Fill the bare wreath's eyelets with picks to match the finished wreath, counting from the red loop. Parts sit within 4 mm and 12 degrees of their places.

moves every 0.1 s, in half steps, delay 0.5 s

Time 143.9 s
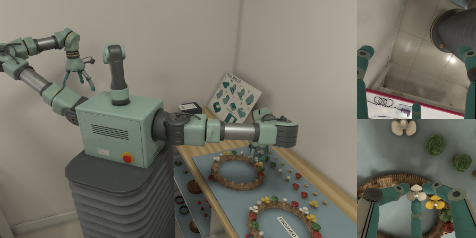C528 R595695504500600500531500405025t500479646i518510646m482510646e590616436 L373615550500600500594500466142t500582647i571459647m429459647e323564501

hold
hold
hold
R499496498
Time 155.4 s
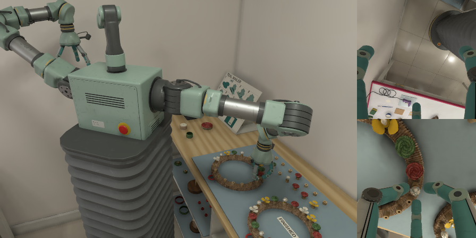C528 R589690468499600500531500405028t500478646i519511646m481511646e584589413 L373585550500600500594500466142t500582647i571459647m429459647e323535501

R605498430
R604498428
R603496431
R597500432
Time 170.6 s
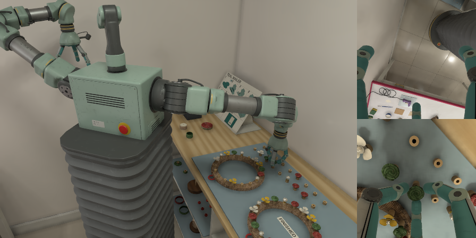C528 R618694500500600500547500412027t500478647i519511646m482511646e590597447 L373585550500600500594500466142t500582647i571459647m429459647e323535501

R411494430
R411496430
R411498430
R409498431
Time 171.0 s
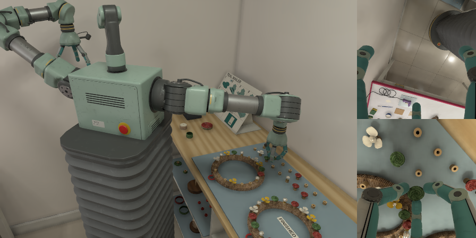C528 R612687496500600500547500412027t500478646i519511646m482511646e590593436 L373585550500600500594500466142t500582647i571459647m429459647e323535501

R411498430m505496498
R412498432
R416498434
R425498442
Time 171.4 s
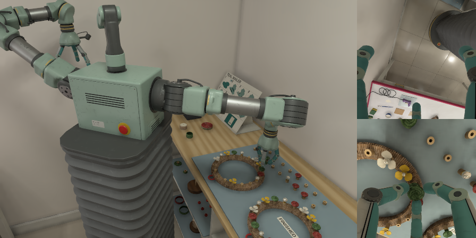C528 R598686485500600500547500412027t500478646i519511646m482511646e588591426 L373585550500600500594500466142t500582647i571459647m429459647e323535501

R439498453e485494467
R456500466e491498477
R469502476e493500485
R483502487e499498494
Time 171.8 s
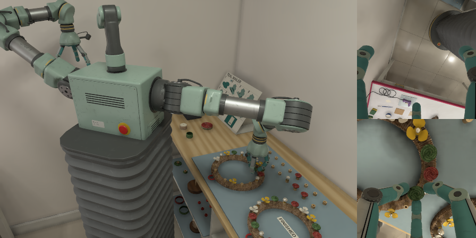C528 R583686473500600500547500412028t500478646i519511646m481511646e585588415 L373585550500600500594500466142t500582647i571459647m429459647e323535501

R490502492e499498498
Re500500500
hold
hold
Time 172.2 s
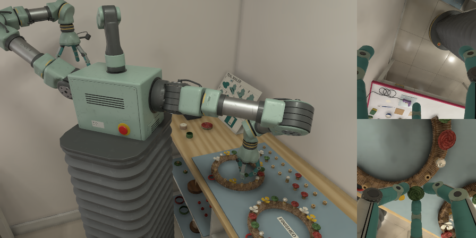C528 R571686464500600500547500412028t500478646i519511646m481511646e582586408 L373585550500600500594500466142t500582647i571459647m429459647e323535501

hold
R499506498
R499514498
R499520498
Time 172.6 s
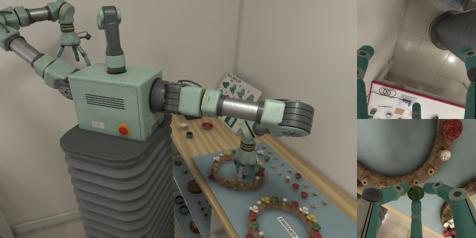C528 R570687463500600500547500412028t500478646i519511646m481511646e582586408 L373585550500600500594500466142t500582647i571459647m429459647e323535501

R500518500
R499514498
R499510498
hold
hold
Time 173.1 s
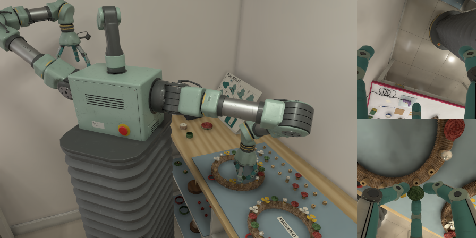C528 R569689463500600500547500412028t500478646i519511646m481511646e583587409 L373585550500600500594500466142t500582647i571459647m429459647e323535501

hold
R499506498
R499512498t500506497i496496498
R499514498
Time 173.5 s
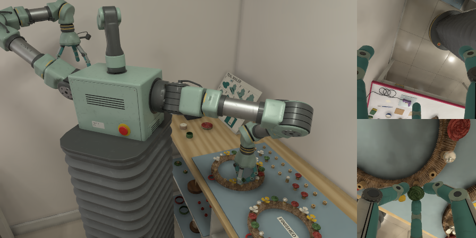C528 R570692463500600500547500412028t500478646i519511646m481511646e584588411 L373585550500600500594500466142t500582647i571459647m429459647e323535501

R500508500t500504498i497497499m504497498
Rt500501500i499499500m501499500
R499500498t500499501i500501500m499500500
Rt500497501i501501500m498501500
Rt500497500i503502500m497502500
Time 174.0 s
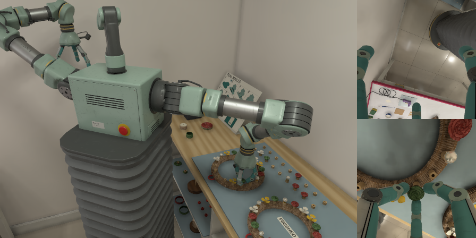C528 R570693463500600500547500412027t500478646i519511646m481511646e584588412 L373585550500600500594500466142t500582647i571459647m429459647e323535501

hold
hold
Rm499501500
R499496498i501500500
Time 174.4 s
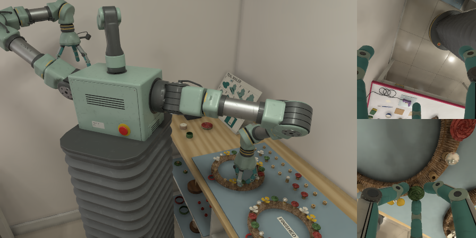C528 R570694463500600500547500412030t500477647i519512647m480511647e584589412 L373585550500600500594500466142t500582647i571459647m429459647e323535501

R499486498
R502476499
R513468502
R529466506
